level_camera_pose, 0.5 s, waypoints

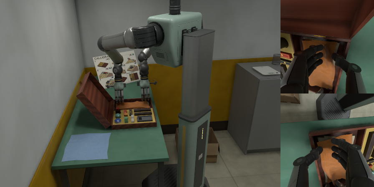R 7 807 1634, 1 97 -24, 7 -24 -97, 23, tips 0 -21 145, 23 19 147, 0 19 146, -23 19 147. L -187 809 1612, 2 97 -24, -6 24 97, 22, tips 0 21 145, 23 -19 147, 0 -19 147, -23 -19 147. Base. Camera 858, -2 42 91, 100 4 0
R502702658501597476507476403023t500500500i500500500m500500500r500500500 L453702653502597476494524597022t500500500i500500500m500500500r500500500 B500500500

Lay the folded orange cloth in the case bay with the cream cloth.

R502683663500600495507495400022 L453684657501600495494505600022
